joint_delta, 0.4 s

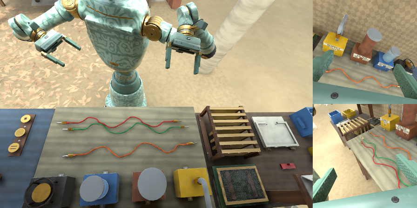R joints 62 46 -34 125 -94 74 -39, 402 -66 1172, 5 92 -39, 100 -6 -1, 110. L joints 8 81 54 135 -147 117 19, 394 444 1288, 86 21 -46, 34 -91 22, 110. Torso joints 320. Base. Camera 823 422 1690, -51 -6 -86, -29 95 11

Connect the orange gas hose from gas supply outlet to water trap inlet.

R502499499499499501501500 L500499501499500500499500 B529513544
